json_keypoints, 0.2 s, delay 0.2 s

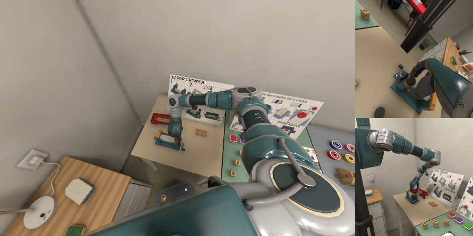R 414 -114 108, 0 1 -100, -94 33 0, 34, tips 15 23 124, 23 71 125, 6 71 126, -10 40 66, -22 39 59. Base. Head -17 57. Camera 121 -24 778, 52 -15 -84, -29 -96 0
{"arm": {"points": [413.4, -115.4, 227.9, 439.0, -123.1, 107.8, 388.2, -105.5, 107.9], "thumb": [14.9, 22.5, 124.3], "index": [23.3, 71.3, 125.5], "middle": [5.9, 71.3, 125.7], "ring": [-10.0, 40.4, 66.1], "little": [-21.8, 39.4, 59.3]}, "base": [0.0, 0.0, 0.000], "head": [-0.294, 1.000]}

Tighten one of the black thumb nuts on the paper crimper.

{"arm": {"points": [413.4, -114.1, 227.2, 432.8, -103.4, 107.3, 395.3, -125.5, 107.2], "thumb": [14.9, 27.5, 124.3], "index": [23.4, 66.0, 125.5], "middle": [5.9, 64.9, 125.7], "little": [-21.7, 39.5, 59.4]}, "base": [0.1, 0.0, 0.000]}
